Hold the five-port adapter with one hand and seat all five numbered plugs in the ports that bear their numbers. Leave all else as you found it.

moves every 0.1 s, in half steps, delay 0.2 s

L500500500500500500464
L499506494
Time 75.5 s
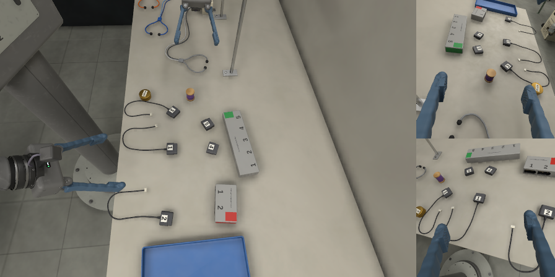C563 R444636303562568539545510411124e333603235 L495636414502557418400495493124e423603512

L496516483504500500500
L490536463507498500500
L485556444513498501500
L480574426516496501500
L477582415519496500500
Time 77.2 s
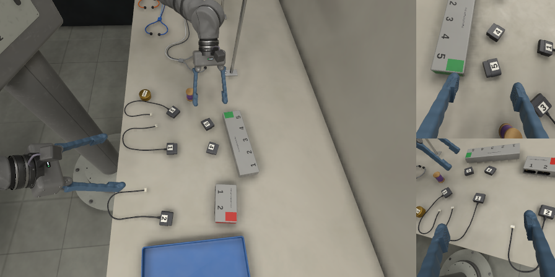C563 R444636303562568539545510411124e333603235 L509659366506583444401497485088e456619469

L583492419517496499500
L567506429514496499500
L545520446510496499500
L526526465
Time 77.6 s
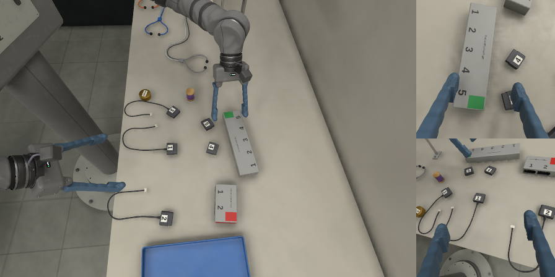C563 R444636303562568539545510411124e333603235 L525656351507589454402499482088e468609445

L512522481
L504514493501500498500
L501506498
hold
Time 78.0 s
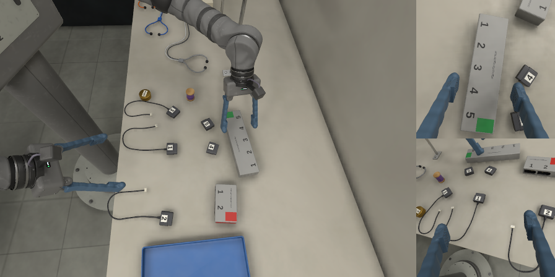C563 R444636303562568539545510411124e333603235 L531660344507591459402499481088e470606432

hold
L500508496
L502518492
L501530487
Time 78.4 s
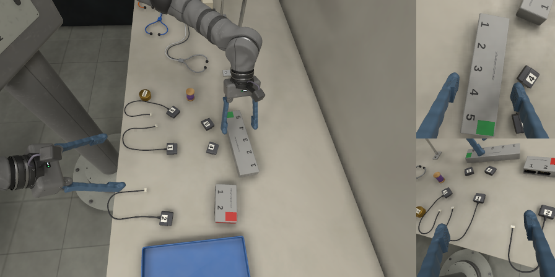C563 R444636303562568539545510411124e333603235 L531660343508591459402500481088e470606432

L503540483
L503542480
L504542482
L502532485
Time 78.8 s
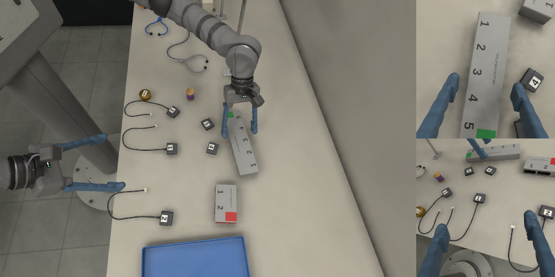C563 R444636303562568539545510411124e333603235 L532666341508591459402500481088e469607429

L504524490
hold
hold
hold
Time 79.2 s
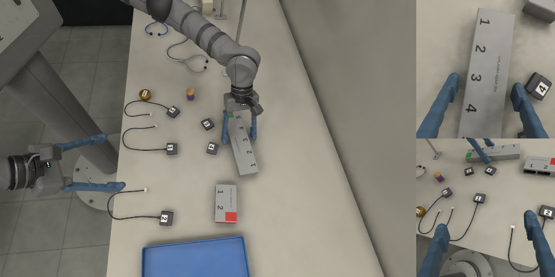C563 R445636303562568539545510411124e333603235 L532671339508591459402500481088e468609424

L500500500500498500460
L500500500500498500460
L500500500500500500460
hold
L500500500500500500460
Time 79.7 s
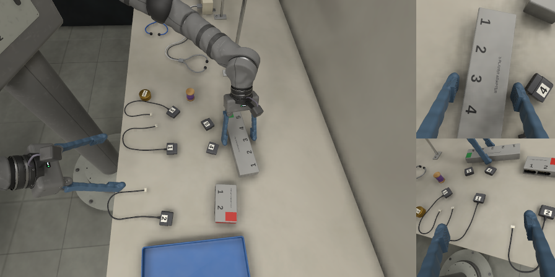C563 R445636303562568539545510411124e333603235 L533671338508591459402500480088e468609424

L500500500500500500490
L500500500500500500490
L500500500500500500490
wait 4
L500488500
L500474500e503498507
L498450499499502497500
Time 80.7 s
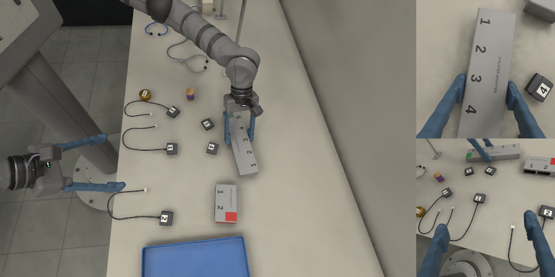C563 R445636303562568539545510411124e333603235 L533671338508591459402500481064e468609424

L494436499499506494500
L485436498497512486500
R500500500500500500460 L474446496496518479500
R500500500500500500460 L468460494496522472500
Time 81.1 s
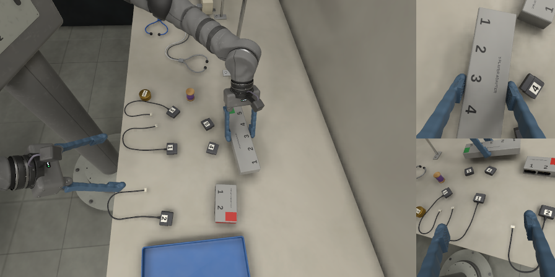C563 R445636303562568539545510411124e333603235 L532663338509591459402502482064e469607426

R504500498500500500460 L464470494496526469500
R517500492501496506460 L460474492495530466500
R533498485503490511465 L460474492495530466500
R555496473503482518500e581528498 L460476492495530466500
